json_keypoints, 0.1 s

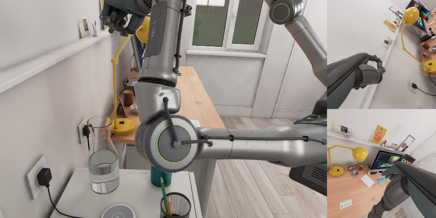R 688 -106 698, 0 0 -100, 100 0 0, 114, tips 18 -13 147, 25 124 148, 5 125 149, -15 125 145, -33 123 122. L 609 533 532, 44 22 -87, -90 19 -40, 0, tips 39 -93 113, 34 -131 144, 7 -48 76, -12 -45 70, -26 -45 65. Camera 64 897 629, 62 -66 -43, -71 -70 5
{"right": {"points": [688.2, -105.2, 817.9, 620.8, -105.6, 698.0, 755.0, -105.5, 697.7], "thumb": [17.7, -12.7, 147.0], "index": [25.1, 124.1, 148.4], "middle": [4.7, 124.7, 149.1], "ring": [-14.9, 125.1, 144.7], "little": [-33.4, 123.0, 122.4]}, "left": {"points": [556.0, 506.2, 636.1, 599.7, 534.9, 527.7, 617.6, 531.0, 535.7], "thumb": [38.8, -92.7, 112.8], "index": [34.4, -130.8, 144.2], "middle": [6.7, -48.0, 76.3], "ring": [-11.6, -44.5, 70.1], "little": [-26.4, -44.6, 65.1]}}

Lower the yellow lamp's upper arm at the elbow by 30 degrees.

{"right": {"points": [688.2, -105.4, 817.9, 620.8, -105.8, 698.1, 755.0, -105.6, 697.7]}, "left": {"points": [600.9, 448.3, 634.6, 651.0, 488.6, 532.8, 668.4, 484.4, 541.7], "thumb": [39.1, -93.0, 113.5], "index": [34.3, -131.4, 144.2], "middle": [6.7, -47.6, 76.5], "ring": [-11.6, -44.6, 69.9], "little": [-26.1, -44.2, 65.7]}}
